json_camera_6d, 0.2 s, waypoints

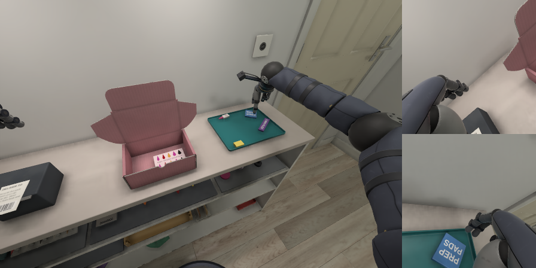R 257 -133 720, 1 73 68, 27 -66 70, 67, tips 15 6 124, 24 88 125, 6 88 125, -10 41 66, -22 39 60. L -392 15 289, 0 73 68, 25 66 -71, 96, tips 15 12 123, 21 -106 124, 4 -106 125, -13 -107 122, -28 -104 102. Base. Head -5 43. Camera 1271, 0 -73 -68
{"right": {"position": [0.257, -0.133, 0.720], "rotation": [-0.963, -0.176, 0.206, 0.271, -0.657, 0.704], "gripper": 0.067, "thumb": [0.015, 0.006, 0.124], "index": [0.024, 0.088, 0.125], "middle": [0.006, 0.088, 0.125], "ring": [-0.010, 0.041, 0.066], "little": [-0.022, 0.039, 0.060]}, "left": {"position": [-0.392, 0.015, 0.289], "rotation": [0.968, -0.172, 0.181, 0.250, 0.658, -0.711], "gripper": 0.096, "thumb": [0.015, 0.012, 0.123], "index": [0.021, -0.106, 0.124], "middle": [0.004, -0.106, 0.125], "ring": [-0.013, -0.107, 0.122], "little": [-0.028, -0.104, 0.102]}, "base": [0.000, 0.000, 0.000], "head": [-0.079, 0.746]}

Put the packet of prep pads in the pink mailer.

{"right": {"position": [0.256, -0.117, 0.736], "rotation": [-0.963, -0.176, 0.205, 0.270, -0.657, 0.704], "gripper": 0.066, "thumb": [0.015, 0.006, 0.124], "index": [0.024, 0.088, 0.125], "middle": [0.006, 0.087, 0.125], "ring": [-0.010, 0.041, 0.066], "little": [-0.021, 0.039, 0.060]}, "left": {"position": [-0.392, 0.015, 0.289], "rotation": [0.968, -0.172, 0.181, 0.250, 0.658, -0.711], "gripper": 0.096, "thumb": [0.015, 0.012, 0.123], "index": [0.021, -0.106, 0.124], "middle": [0.004, -0.106, 0.125], "ring": [-0.013, -0.107, 0.122], "little": [-0.028, -0.104, 0.102]}, "base": [0.000, 0.000, 0.001], "head": [-0.079, 0.746]}
